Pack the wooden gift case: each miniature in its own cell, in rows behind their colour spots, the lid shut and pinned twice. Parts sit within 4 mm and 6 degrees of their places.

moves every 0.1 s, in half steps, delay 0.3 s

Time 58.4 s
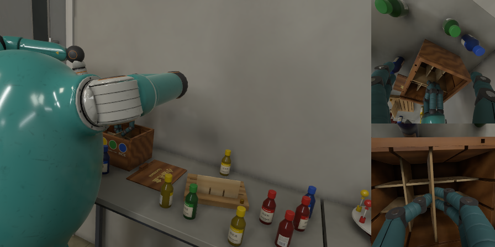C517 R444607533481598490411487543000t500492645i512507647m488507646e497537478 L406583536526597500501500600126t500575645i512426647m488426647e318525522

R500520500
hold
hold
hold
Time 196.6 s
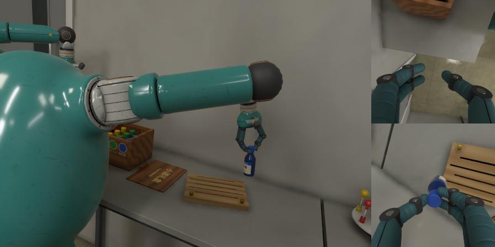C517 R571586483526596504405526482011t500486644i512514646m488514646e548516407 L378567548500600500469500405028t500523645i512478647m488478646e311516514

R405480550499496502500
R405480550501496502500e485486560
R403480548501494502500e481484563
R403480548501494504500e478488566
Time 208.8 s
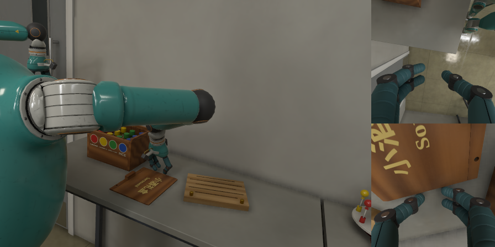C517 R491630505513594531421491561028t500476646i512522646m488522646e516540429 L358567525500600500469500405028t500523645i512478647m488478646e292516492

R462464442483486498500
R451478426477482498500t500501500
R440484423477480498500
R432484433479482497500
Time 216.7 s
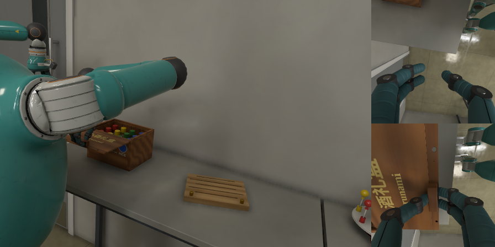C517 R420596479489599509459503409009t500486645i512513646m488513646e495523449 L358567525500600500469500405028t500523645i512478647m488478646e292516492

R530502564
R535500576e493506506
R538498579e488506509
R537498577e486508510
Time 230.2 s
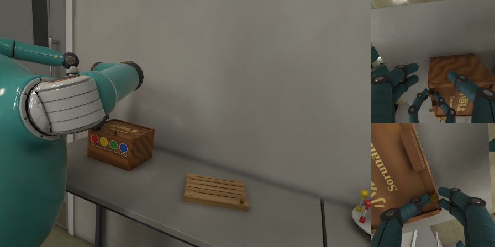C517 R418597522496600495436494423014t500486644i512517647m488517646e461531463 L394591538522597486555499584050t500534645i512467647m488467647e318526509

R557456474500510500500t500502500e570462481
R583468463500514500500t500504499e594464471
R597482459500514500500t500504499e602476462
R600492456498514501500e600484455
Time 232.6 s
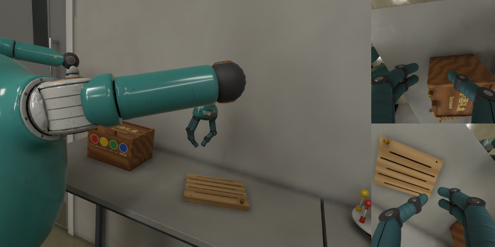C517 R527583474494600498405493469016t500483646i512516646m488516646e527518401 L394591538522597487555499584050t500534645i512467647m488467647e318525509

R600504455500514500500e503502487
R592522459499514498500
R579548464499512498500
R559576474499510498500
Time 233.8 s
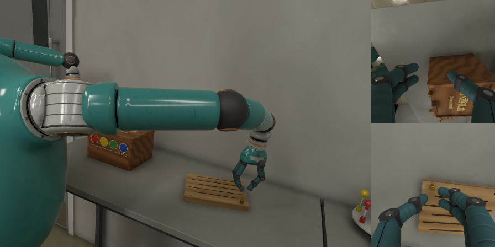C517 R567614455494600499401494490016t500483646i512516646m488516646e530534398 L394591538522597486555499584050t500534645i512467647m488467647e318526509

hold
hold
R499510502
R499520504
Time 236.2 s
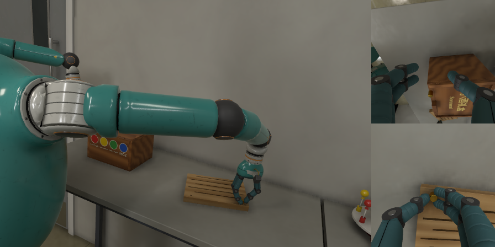C517 R567625456494600499401494490004t500487646i512508647m488508646e529540400 L394591538522597486555499584050t500534645i512467647m488467647e318526509

R499466502
R493450506500498500500i500495498
R480442510500494500500
R452442521500488500500e501458487
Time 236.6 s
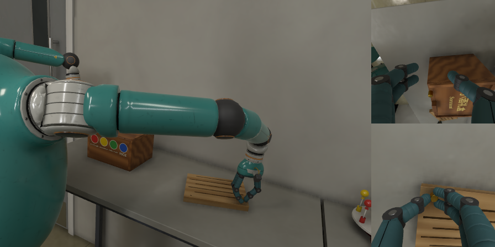C517 R567621456494600499401494490003t500488645i512508647m488508646e530538399 L394591538522597486555499584050t500534645i512467647m488467647e318526509

R426448532500482500500e498460492
R410460541501476502500e496470501
R406472544501474502500e496480509
R402482545498474501500e495486520
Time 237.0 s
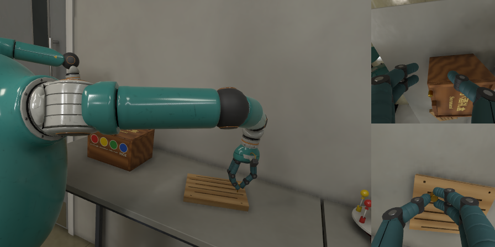C517 R560611459494600499402494484003t500488645i512508647m488508646e530532397 L394591538522597486555499584050t500534645i512467647m488467647e318526509

R402478545500474500500e494488524
R402474545501476502500e491488527
R402478543501476502500e489490536
R402480543501474502500
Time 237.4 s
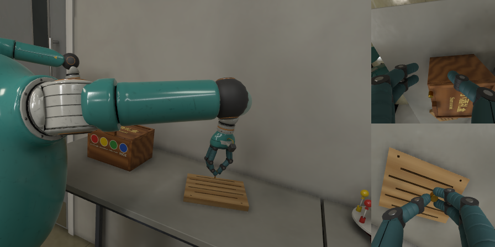C517 R539605468495600497406494465003t500488645i512508647m488508646e529527399 L394591538522597486555500584050t500534645i512467647m488467647e318526509

R402480545500474500500
R402478545500474500500
R402478543500474500500e476492556
R402480543499474502500e472490559
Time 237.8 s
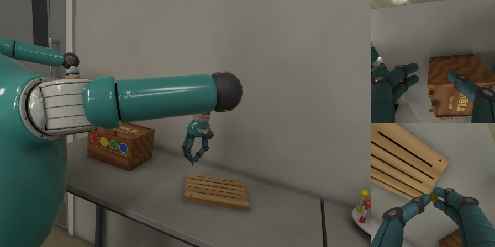C517 R516599479495600497416494446003t500488645i512508647m488508646e526525408 L394591538522597486555500584050t500534645i512467647m488467647e318526509

R402478543501476502500e467492563
R402480543500476500500e465496563
R402474545500474500500e459492563
R402480543501474502500e454496566
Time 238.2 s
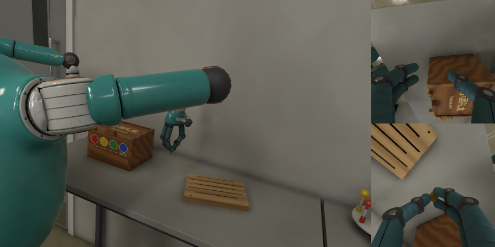C517 R495595488495600495427493432003t500488645i512508647m488508646e520523421 L394591538522597486555500584050t500534645i512467647m488467647e318526509

R402478543501474502500e449492564
R401480541500474500500
R404480543500476500500
R413480540502478499500
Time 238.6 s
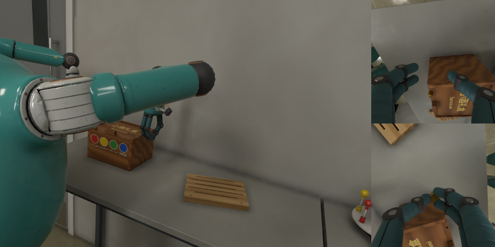C517 R474590497496600495442493419003t500488645i512508647m488508646e510522435 L394591538522597486555499584050t500534645i512467647m488467647e318526509

R426490532500482500500
R451506519501488502500
R478518510501494502500
R495516503
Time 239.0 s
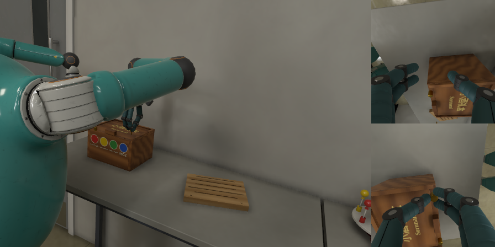C517 R456587505497600494456494410003t500488645i512508647m488508646e498522447 L394591538522597486555499584050t500534645i512467647m488467647e318526509

hold
R500500500502500499500
Re498492499
hold
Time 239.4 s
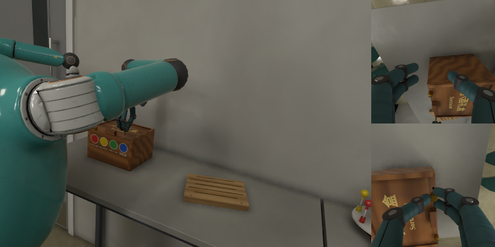C517 R453589507497600494459493409003t500488645i512508647m488508646e495524449 L394591538522597486555500584050t500534645i512467647m488467647e318526509

hold
R501510496
R500514494t500504499i500494498
R498514494
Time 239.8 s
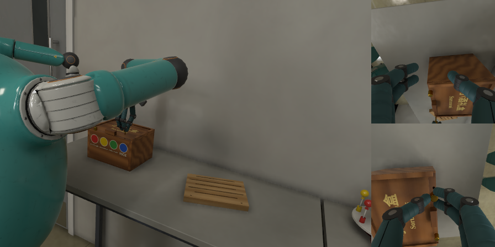C517 R452589507497600495459494409003t500488645i512508647m488508646e495522448 L394591538522597486555499584050t500534645i512467647m488467647e318525509

R499510498
R500508500
R500508500
R500510500
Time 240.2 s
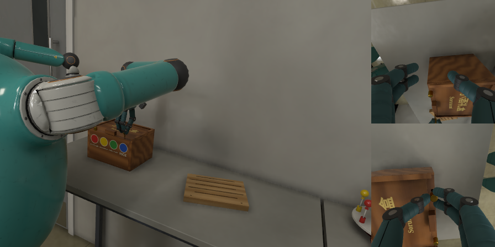C517 R452592506497600495459494409003t500487645i512508647m488507646e496524448 L394591538522597486555499584050t500534645i512467647m488467647e318526509

R500508500
hold
hold
hold
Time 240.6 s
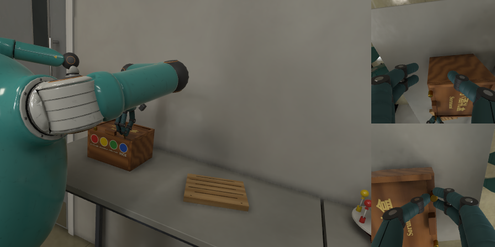C517 R452594506497600495459494409003t500487645i512507647m488507646e496525448 L394591538522597486555499584050t500534645i512467647m488467647e318526509

R500508500
R500514500
R501516502
R501514502
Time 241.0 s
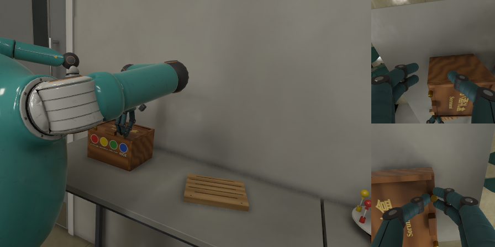C517 R452594506497600495459494409003t500487645i512507647m488507646e496525448 L394591538522597486555499584050t500534645i512467647m488467647e318525509

hold
hold
Rt500506498i500493497m500497499
Rt500507497m500496499
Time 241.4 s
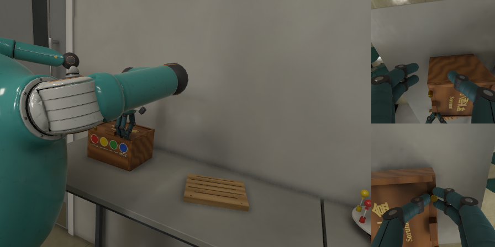C517 R453597506497600495459494409002t500488645i512507647m488507646e496527449 L394591538522597486555499584050t500534645i512467647m488467647e318526509

Rt500506498i500494498m500497499
Rt500502499i500498499m500499499
Rt500499500i500501500m500501500
Rt500497500i500502500m500503500
Rt500496500i500504500m500504500
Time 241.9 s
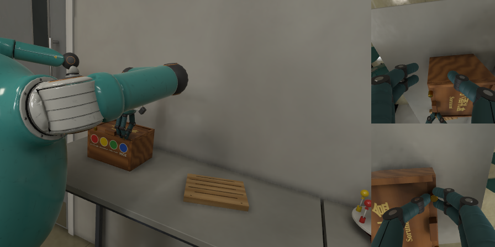C517 R452597506497600495459494409002t500488645i512507646m488507646e496527449 L394591538522597486555500584050t500534645i512467647m488467647e318526509

Rt500495500i500505500m500505500
R500502500t500494501i500508500m500507500
Rt500493501i500506500
R502500499t500491501i500506500m500506501
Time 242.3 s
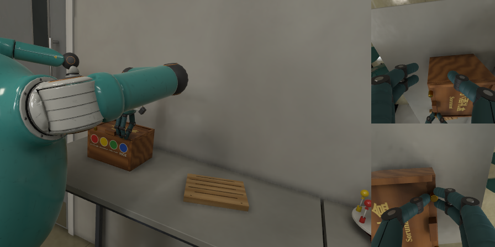C517 R452597506497600495459494409006t500487645i512509647m488509646e496527449 L394591538522597486555500584050t500534645i512467647m488467647e318526509

R511490493t500482501i500511500m500512501
R523476486t500482501
R539456475t500492500m500508500
R548442464t500502500e540462458
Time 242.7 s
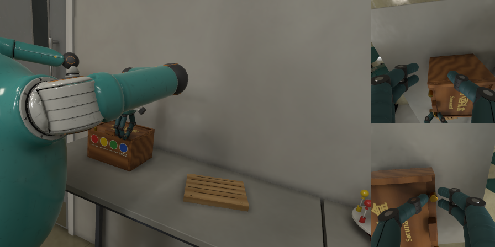C517 R453597505497600495459494409020t500480645i512517647m488517646e497527448 L394591538522597486555499584050t500534645i512467647m488467647e318526509

R556434460e545458451
R559432459e542460447
R557436460t500502500
R550438464
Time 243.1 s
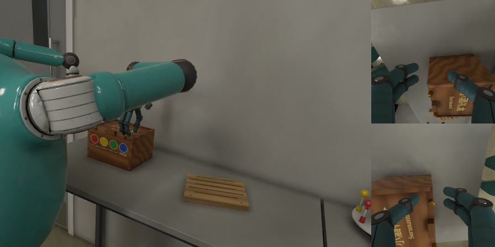C517 R460588501497600495459494409040t500468646i512526647m488526647e503522442 L394591538522597486555499584050t500534645i512467647m488467647e318525509

R538458471
R524472483
R512486492
hold
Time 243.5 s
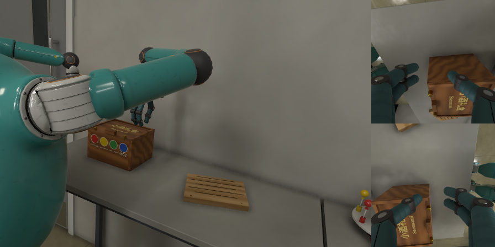C517 R473573491497600495459494409037t500472646i512526647m488526647e512514429 L394591538522597486555499584050t500534645i512467647m488467647e318525509

hold
hold
hold
hold
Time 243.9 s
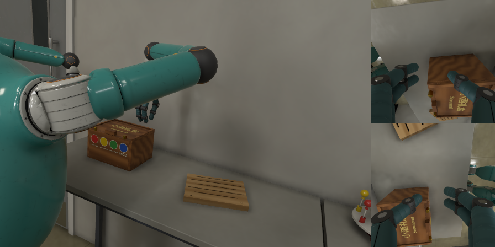C517 R475571490497600495459494409036t500472646i512526647m488526647e513513428 L394591538522597486555500584050t500534645i512467647m488467647e318526509

hold
hold
hold
hold
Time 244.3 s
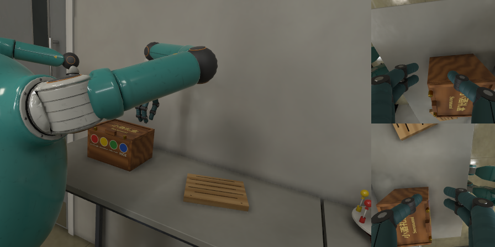C517 R475571490497600495459494409036t500472646i512526647m488526647e513513428 L394591538522597486555499584050t500534645i512467647m488467647e318525509

hold
hold
hold
hold
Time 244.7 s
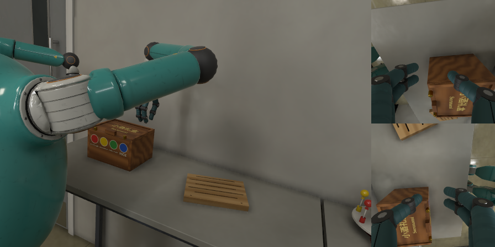C517 R475571490497600495459494409036t500472646i512526647m488526647e513513428 L394591538522597486555499584050t500534645i512467647m488467647e318525509

done
